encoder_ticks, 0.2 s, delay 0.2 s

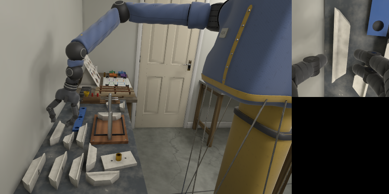R joints 92 31 -121 91 -52 -13 -30, 877 -192 92, 27 0 -96, -96 2 -27, 48, tips 0 -36 176, 15 34 178, -15 34 178. Torso joints 895. Camera 671 725 551, -22 -92 -33, -97 20 9
3095,2397,666,3080,1459,1903,1710,48,0,-36,176,15,34,178,-15,34,178,895

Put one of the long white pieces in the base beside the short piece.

3085,2390,667,3049,1468,1911,1691,48,0,-36,176,15,34,178,-15,34,178,895
